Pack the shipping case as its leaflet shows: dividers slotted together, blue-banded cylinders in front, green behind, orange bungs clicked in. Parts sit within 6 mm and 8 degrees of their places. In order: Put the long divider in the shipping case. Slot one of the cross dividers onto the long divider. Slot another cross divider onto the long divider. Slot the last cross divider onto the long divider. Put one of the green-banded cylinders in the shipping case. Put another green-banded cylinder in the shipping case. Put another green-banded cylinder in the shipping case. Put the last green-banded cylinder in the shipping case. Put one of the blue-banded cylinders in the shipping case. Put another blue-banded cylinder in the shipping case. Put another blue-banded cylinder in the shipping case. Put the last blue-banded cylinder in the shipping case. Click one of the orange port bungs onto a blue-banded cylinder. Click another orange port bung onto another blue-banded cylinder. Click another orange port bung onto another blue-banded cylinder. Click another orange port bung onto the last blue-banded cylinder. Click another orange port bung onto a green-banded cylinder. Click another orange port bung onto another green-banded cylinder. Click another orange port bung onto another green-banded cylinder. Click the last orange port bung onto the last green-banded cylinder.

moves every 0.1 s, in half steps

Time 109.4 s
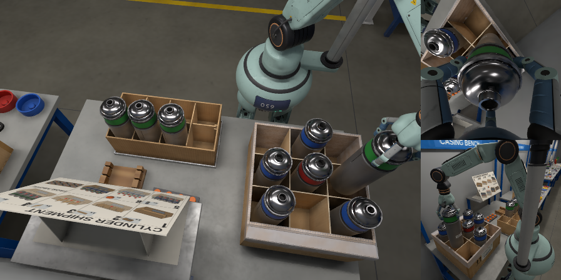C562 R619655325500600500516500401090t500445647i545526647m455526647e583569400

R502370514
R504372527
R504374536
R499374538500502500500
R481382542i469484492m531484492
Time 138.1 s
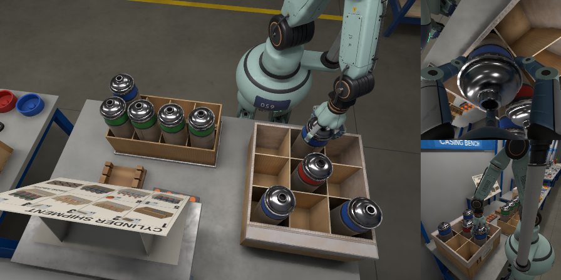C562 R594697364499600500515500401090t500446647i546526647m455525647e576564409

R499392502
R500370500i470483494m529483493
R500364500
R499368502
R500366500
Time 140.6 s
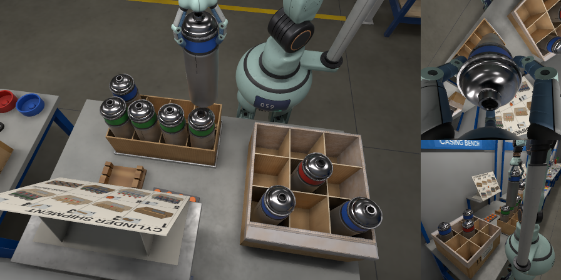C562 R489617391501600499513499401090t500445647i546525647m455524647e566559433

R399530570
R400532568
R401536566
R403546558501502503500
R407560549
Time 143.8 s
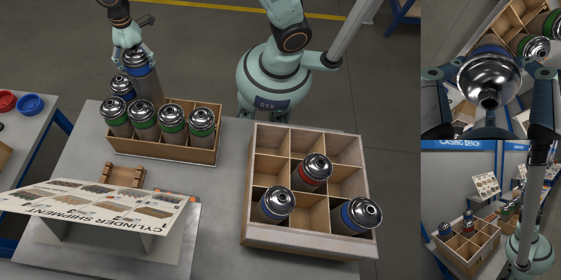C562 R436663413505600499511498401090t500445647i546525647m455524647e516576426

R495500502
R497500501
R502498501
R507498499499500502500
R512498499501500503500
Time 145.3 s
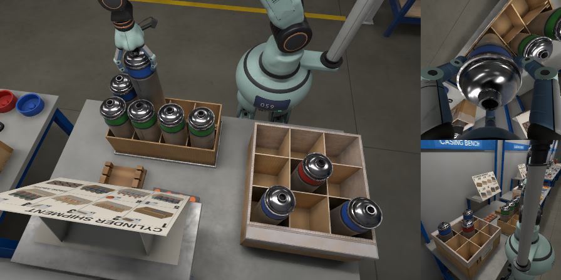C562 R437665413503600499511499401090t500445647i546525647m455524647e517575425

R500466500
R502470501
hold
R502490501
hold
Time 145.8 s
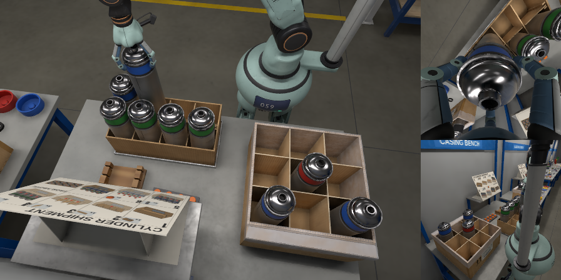C562 R437662413503600499511498401090t500445647i546525647m455524647e518575426

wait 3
R504492500
R507496499501500503500
R510498498
R510498498501500503500
R510498498501500503500
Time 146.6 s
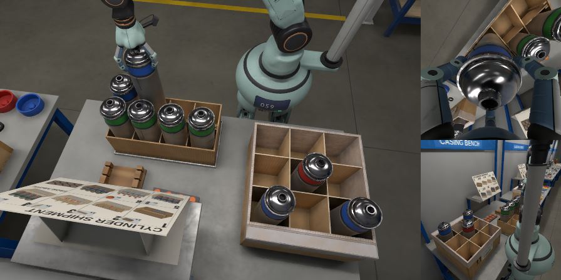C562 R438663412501600499511499401090t500445647i546525647m455524647e519574426

R510500498501500503500
R507500499
R503502499
R500502500
R502502501
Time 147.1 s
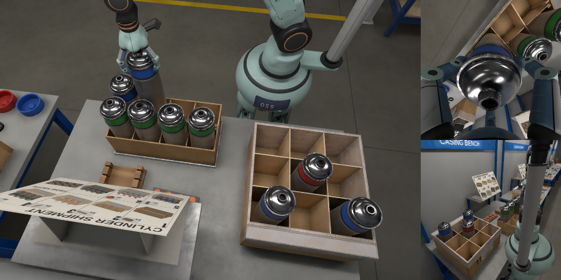C562 R439666412500600500511500401090t500445647i546525647m455524647e520573425

R503500499
R503496499
hold
R502492501
hold
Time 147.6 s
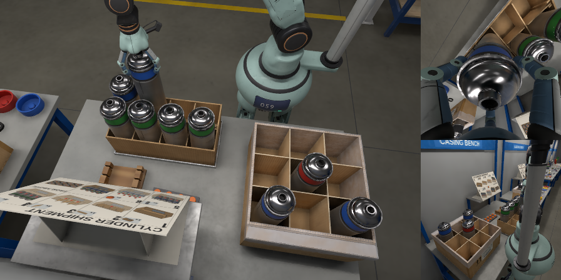C562 R439667412500600500511500401090t500445647i546525647m455524647e520573425

R502496501
R502516501i470482492
R502542501
R500568500499500502500
R500588500
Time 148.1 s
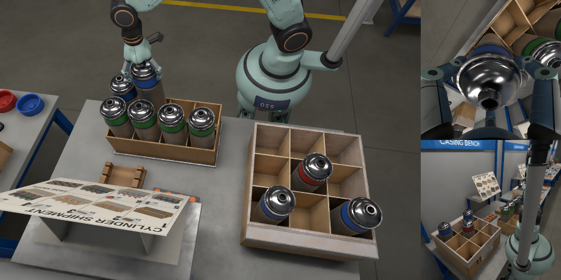C562 R439681412500600499511499401090t500445647i546525647m455524647e516576424

R500592500
R500588500i469484492m530484492
R502568501
R502546501
R502528501
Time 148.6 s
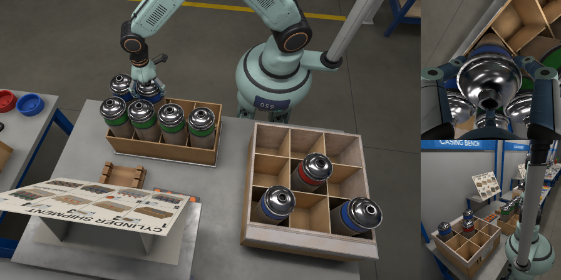C562 R439701412500600499511499401090t500445647i546525647m455524647e507584422

R502516501
R502502501
hold
hold
R501508503t500515499i478488496m522488496
R502506501t500504500i494496500m507496500
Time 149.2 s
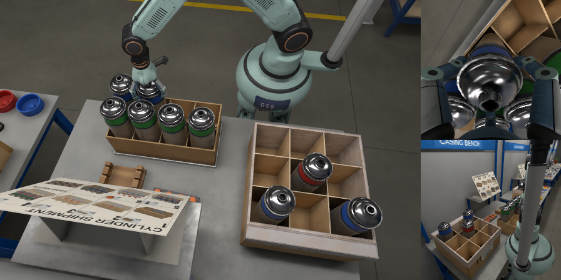C562 R439703412499600499511499401090t500445647i546526647m455525647e505585422

R502504501t500498500i501500500m499500500
Rt500496500i503501500m497501500
R501502503500500500500t500494500i504502500m495503500
R500496500t500489500i510506500m489507500
R500480500t500493500i508505500m490507500
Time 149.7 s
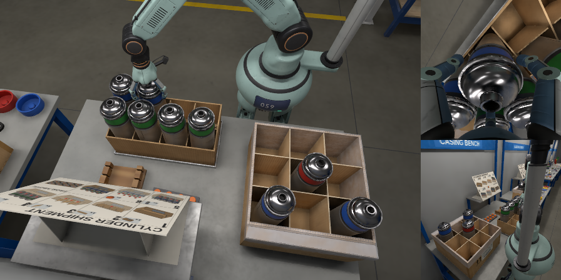C562 R439703412499600499511500401103t500438647i551529647m449528647e506585422

R500462500m494504500
R500438500m499501500
R505424496
R522426480
R543444459
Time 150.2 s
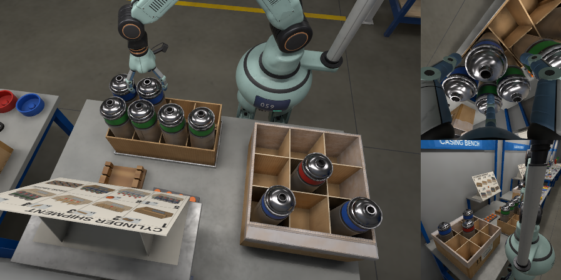C562 R443686409499600499511499401115t500435647i557532647m443532647e514578423

R564466436501498498500
R578482421
R584490415
R586494416
R588498415498498499500
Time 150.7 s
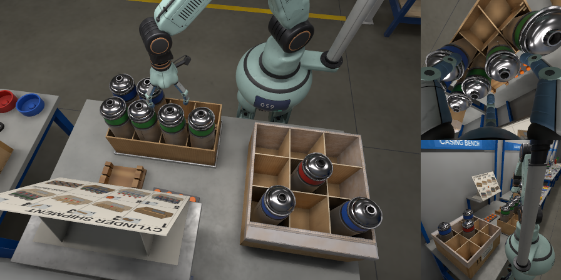C562 R464681388499600500512500401115t500435647i557532647m443532647e529570417

R587500414
R587500412
R587500414501498498500
R587500412
R587500414
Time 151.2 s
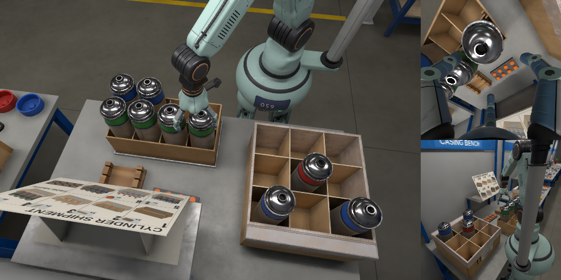C562 R486681367498600501513501401115t500435647i557532647m443532647e541567411

R587500414
R587502414
R586502416499498497500
R587500414
R587500414
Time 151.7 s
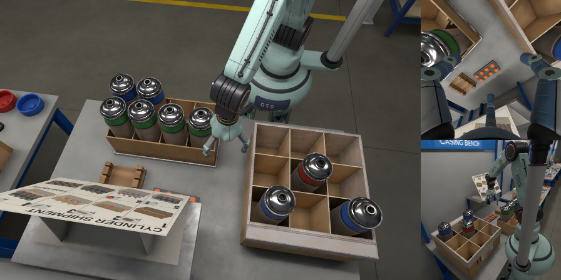C562 R512681342499600501514501401115t500435647i557532647m443532647e548568403

R587502412496498498500
R587502412
R587500414
R587502414
R587502414499498497500
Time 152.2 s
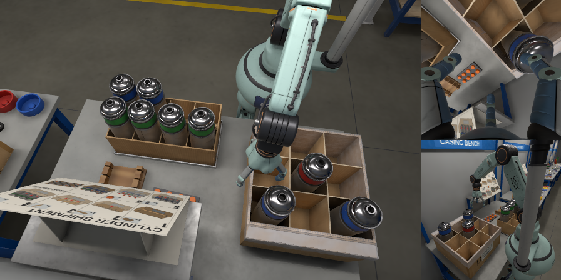C562 R536682319499600500515500401115t500435647i557532647m443532647e555573391

R581502420
R573502427
R556500443
R538500461
R518500482
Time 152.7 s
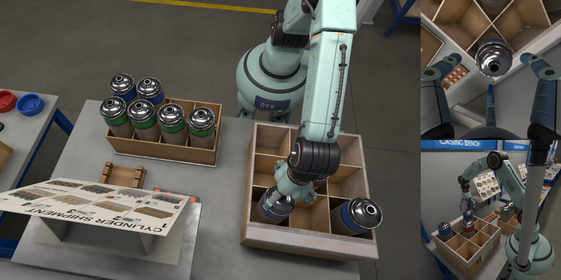C562 R551682303500600500516500401115t500435647i557532647m443532647e560580380

hold
R500500500
hold
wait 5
R498502499
hold
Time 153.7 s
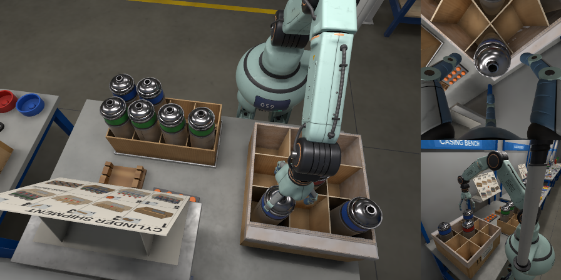C562 R551682303500600500516500401115t500435647i557532647m443532647e561580380

hold
hold
R503516499
R504534497
R505550496
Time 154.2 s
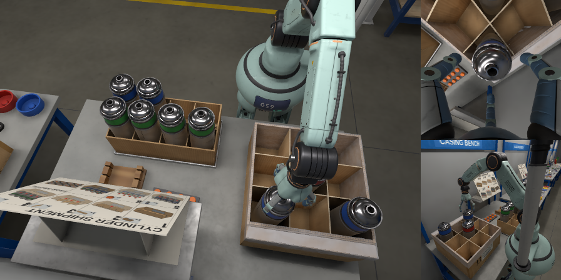C562 R551687303500600500516500401115t500435647i557532647m443532647e561582378

R503558495
R502562496499498502500
R500558500
R499550502500500500500
R499538502
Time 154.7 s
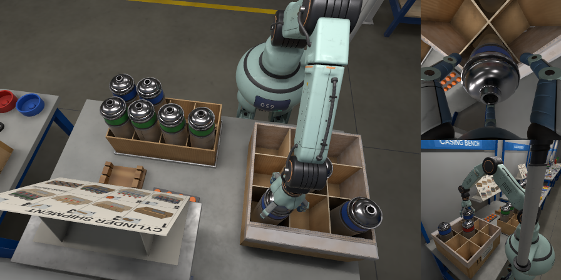C562 R552702302500600500516500401115t500435647i557532647m443532647e560588372

R500520500
hold
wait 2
Rt500513500i491495500m509495500
hold
Ri491495500m509495500
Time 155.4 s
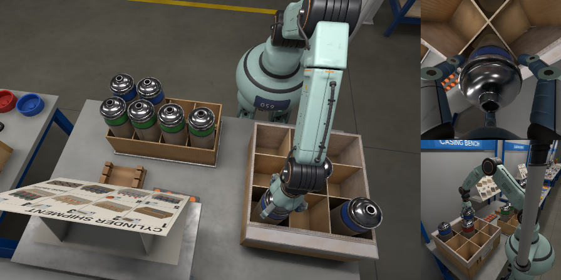C562 R552703302500600500516500401100t500444647i551529647m449529647e560589371

Ri491495500m509495500
Rt500495500i498499500m502499500
Rt500505500i486492499m514492499
Rt500517499i475486496m525486496
Rt500522498i468483493m532482493
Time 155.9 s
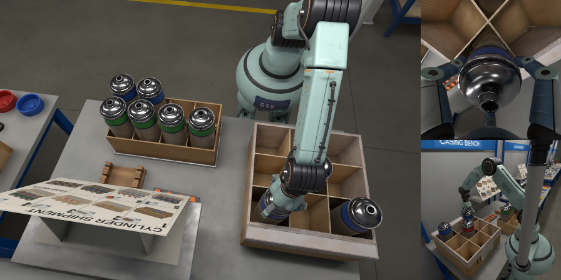C562 R552703302500600500516500401090t500446647i546526647m454526647e560589371

hold
hold
Rm531484493
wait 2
R500484500
R500464500
R500434500
R500410500
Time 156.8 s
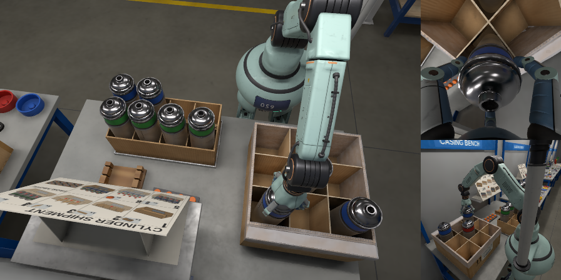C562 R552698302500600500516500401090t500446647i546525647m454526647e560586374

R499380502
R499366502
R502360501
R502366501
R502364501
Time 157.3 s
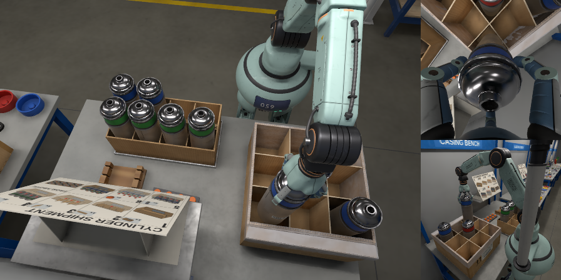C562 R552662302500600500516500401090t500446647i546525647m454526647e562577384

R498364504
R491370513
R479380528
R458412557502502501500
R435442584
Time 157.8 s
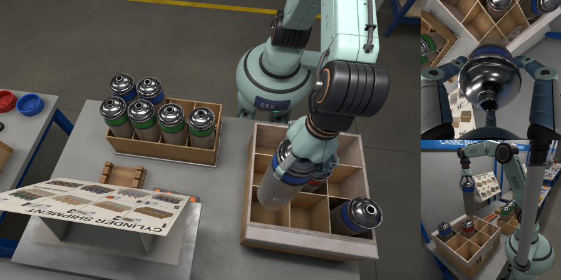C562 R547635308500600500516500401090t500446647i546525647m454526647e561571394

R426462597
R425468599
R426468597500502500500
R424466596
R424464596
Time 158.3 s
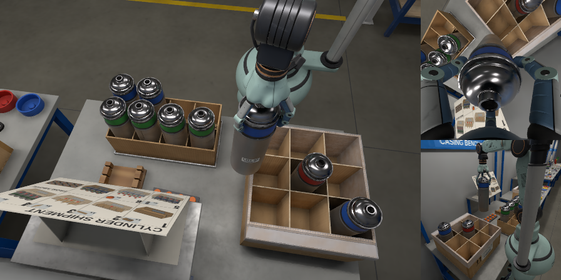C562 R527628334500600499515499401090t500446647i546525647m454526647e559562415

R424464596
R426464597
R426464597502502501500
R426464597
R423464598i469485493
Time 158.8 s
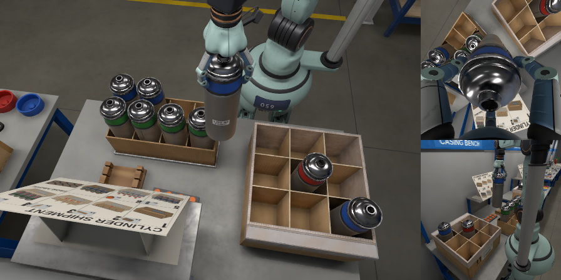C562 R504620363501600499514499401090t500446647i546525647m454526647e562560427

R423466598
R424466596
R425464594504502502500
R421464597
R423470598
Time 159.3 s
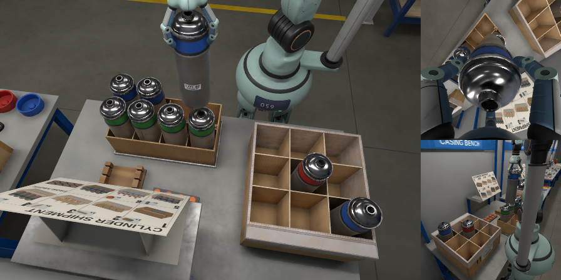C562 R483612389500600500513500401090t500446647i546526647m454526647e560560429

R423480598
R430510590502502501500
R436544577
R456580552
R477604528
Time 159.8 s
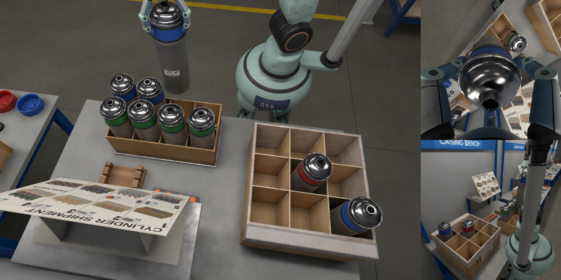C562 R468625408501600500512500401090t500446647i545526647m454526647e552561429

R491616509501502503500i470483493
R498618499
R501614498
R501600498
R500574500
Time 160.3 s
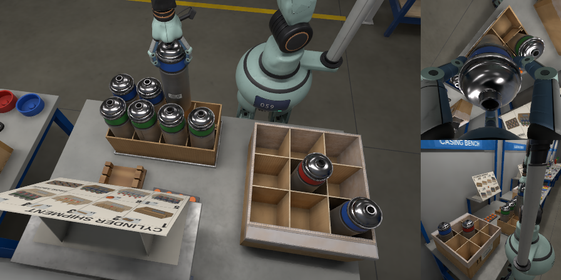C562 R467656409500600500511500401090t500446647i546525647m454526647e547562428

R500548500
R503520499
hold
hold
hold
hold
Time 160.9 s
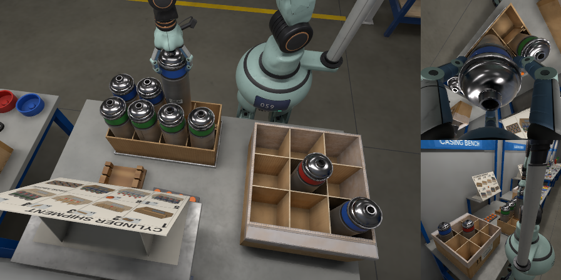C562 R467662409500600500511500401090t500446647i546525647m454526647e544563427

hold
hold
R500494500
R498498499499500497500
R499500497
R501502498
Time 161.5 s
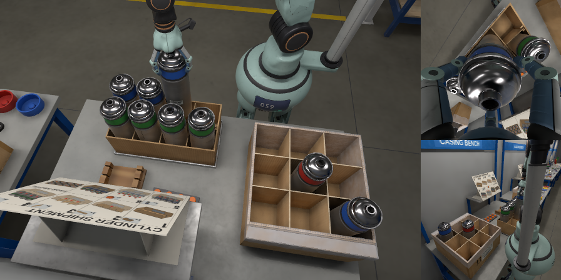C562 R467663409501600500511500401090t500446647i546525647m454526647e543563427

R500502500
R502502501
R500502500
R500502500
R500502500
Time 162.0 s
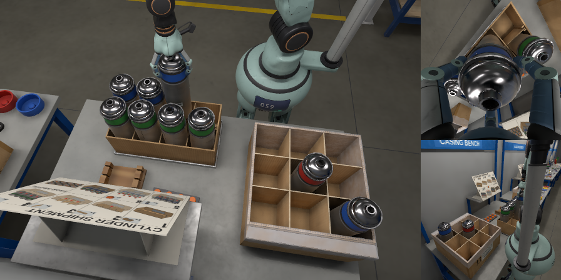C562 R467666409501600500511500401090t500446647i546525647m454526647e541564426

R503500499
hold
R502492501
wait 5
R503490499
hold
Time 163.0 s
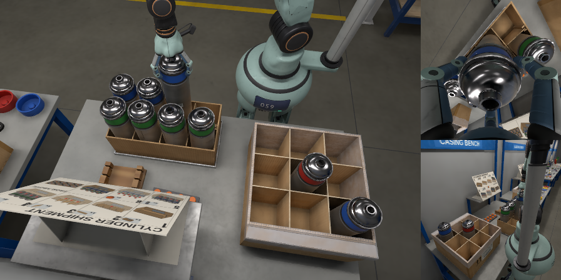C562 R467667408501600500511500401090t500446647i546525647m454526647e541564426

R502490501
hold
hold
R502510501
R502534501
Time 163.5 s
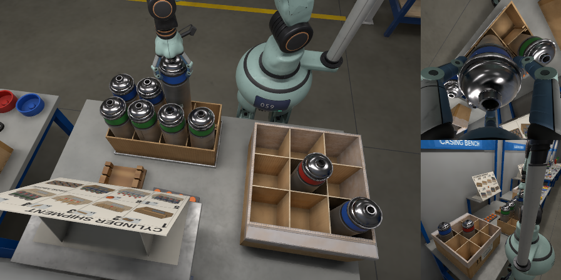C562 R467670409501600500511500401090t500446647i546525647m454526647e540564426

R500562500
R500584500
R501594498
R503594499
R502576501
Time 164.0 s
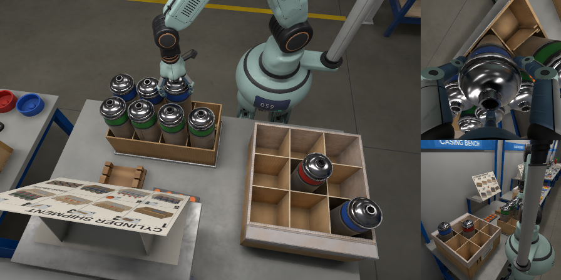C562 R467695409501600500511500401090t500446647i546525647m454526647e527570422

R502554501
R502534501
R503522499
R503508499
R502500501
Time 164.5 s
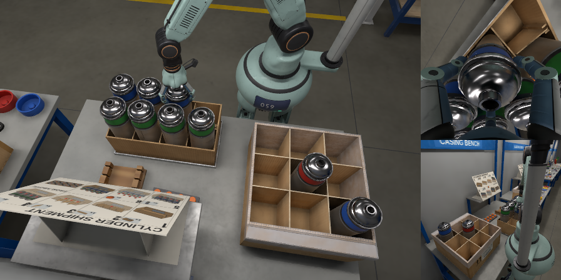C562 R467703408501600500511500401090t500446647i546525647m454526647e521574420

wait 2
R502506501t500512499i481490497m518490497
Rt500502500i497498500m503498500
R502502501t500498500i501501500m499501500
Rt500496500i503502500m497502500
R500500500t500492500i507504500m493504500
R500496500t500490500i511507500m490506500
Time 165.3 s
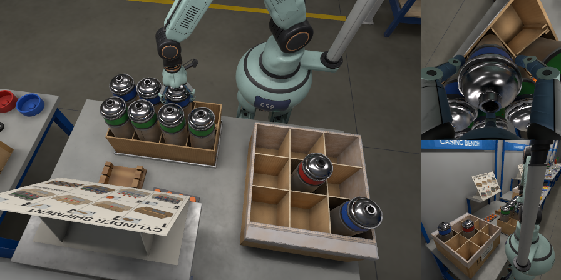C562 R467703409501600500511500401102t500439647i551528647m449529647e521574420

R500480500t500493500i508505500m492505500
R500460500t500497499i504503499m496503499
R500438500
R506422496
R526428480
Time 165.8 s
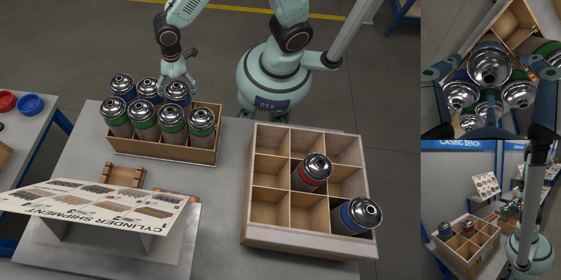C562 R468689408500600500511500401115t500435646i557532646m443533646e529569423

R550446458
R574470439
R589486426
R595494423
R596494421
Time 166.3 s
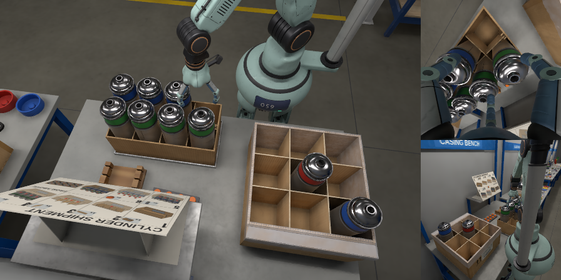C562 R490682390500600501511501401115t500434646i557532646m443533646e546563422

R595494423498498499500
R598496422
R596496421
R596498421
R596498421
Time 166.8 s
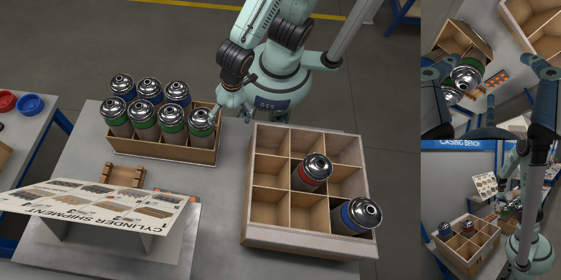C562 R516681369499600501512501401115t500434646i557532646m443533646e557561420

R596500421499498497500
R596500421
R600500418
R597500419
R598502422
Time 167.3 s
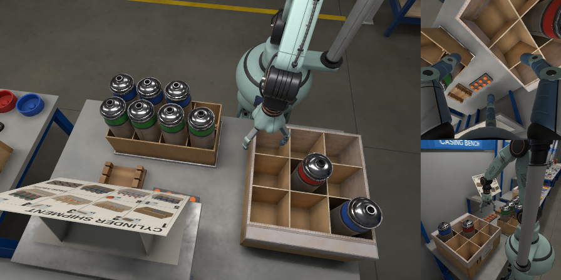C562 R543681348500600501513501401115t500434646i557532646m443533646e561563413

R599502420496498498500
R596502421
R595500423
R599500420
R599502420
